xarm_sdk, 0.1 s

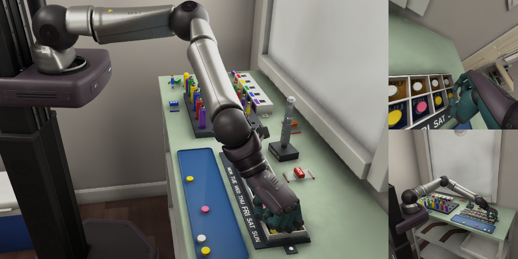R 620 -350 22, -3 -14 -99, 85 -52 5, 6, tips 17 31 106, 18 61 109, 6 44 67, -10 41 59, -22 41 53. Base. Camera 494 -868 571, -7 86 -51, 100 8 -1
arm.set_servo_cartesian([620.2, -349.6, 22.4, 176.9, 7.8, 58.3])
arm.set_gripper_position(57)
arm.move_thumb(17.4, 31.1, 106.4)
arm.move_index(18.0, 61.4, 108.5)
arm.move_middle(6.3, 43.7, 66.6)
arm.move_ring(-9.7, 40.7, 59.1)
arm.move_little(-21.5, 40.5, 53.3)
base.move(0.0, 0.0, 0.0)

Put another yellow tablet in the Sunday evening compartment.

arm.set_servo_cartesian([620.1, -349.5, 22.0, 176.8, 7.8, 58.3])
arm.set_gripper_position(146)
arm.move_thumb(17.4, 23.5, 106.4)
arm.move_index(17.0, 67.6, 107.6)
arm.move_middle(6.3, 43.7, 70.6)
arm.move_ring(-9.8, 40.8, 61.1)
arm.move_little(-21.0, 39.0, 55.8)
